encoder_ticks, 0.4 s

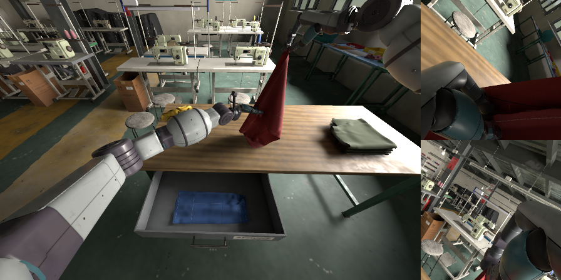R joints 100 62 -58 94 87 -41 0, 855 -314 1333, 49 29 -82, 71 41 57, 0, tips 17 51 152, 29 59 154, 4 61 155. L joints 82 15 -73 78 54 -24 109, 843 -268 1031, -2 -98 -18, -93 -5 36, 0, tips 24 -50 154, 31 -65 155, 10 -62 155. Torso joints 501. Base. Head 0 45. Camera 183 0 1471, 71 0 -71, 0 -100 0
3184,2751,1383,3117,3034,1584,2051,0,17,51,152,29,59,154,4,61,155,2978,2222,1220,2933,2660,1777,3291,0,24,-50,154,31,-65,155,10,-62,155,501,0,0,2048,2048,2560

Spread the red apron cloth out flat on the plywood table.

3184,2751,1383,3117,3035,1584,2050,0,26,85,136,28,35,142,7,49,148,2977,2222,1221,2933,2659,1776,3292,0,26,-89,135,29,-41,143,7,-48,147,501,0,0,2048,2048,2560
